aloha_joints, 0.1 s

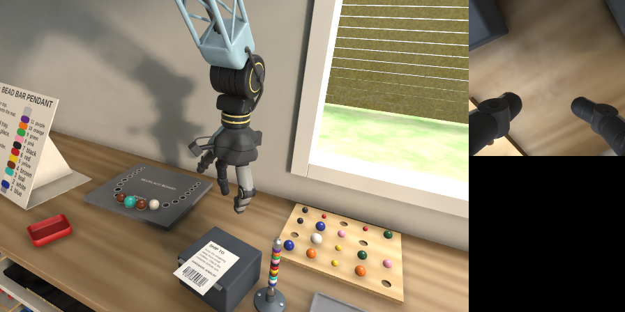R joints 3 48 0 95 1 37 -59, 770 -26 99, 0 1 -100, 56 83 1, 51, tips 0 -38 176, 30 124 157, 0 36 178, -30 125 157. Torso joints 634. Camera 277 -290 480, 79 42 -44, 48 -88 3
[0.044, 0.834, 0.004, 1.659, 0.013, 0.653, -1.023, 0.33, 0.000, -0.038, 0.176, 0.030, 0.124, 0.157, 0.000, 0.036, 0.178, -0.030, 0.125, 0.157, 0.634]

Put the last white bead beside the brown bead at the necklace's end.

[0.124, 0.862, 0.014, 1.601, -0.001, 0.684, -1.093, 0.33, 0.000, -0.038, 0.176, 0.030, 0.124, 0.158, 0.000, 0.036, 0.178, -0.030, 0.125, 0.157, 0.634]
